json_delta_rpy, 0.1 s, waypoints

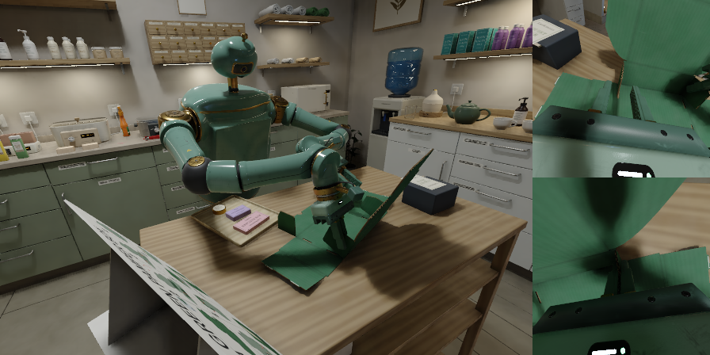R 674 -123 48, 35 -1 -94, 1 -100 2, 2. L 582 100 101, 89 -1 -45, -1 -100 1, 34. Camera 922 -598 444, -68 63 -38, 70 72 -5

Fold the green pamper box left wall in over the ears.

{"right": {"position": {"x": -4.8, "y": 0.3, "z": -2.0}, "rotation": {"roll": -0.1, "pitch": -5.1, "yaw": 0.4}, "grip": 0.00}, "left": {"position": {"x": -26.1, "y": -0.2, "z": -1.3}, "rotation": {"roll": 0.5, "pitch": -1.3, "yaw": 0.1}}}
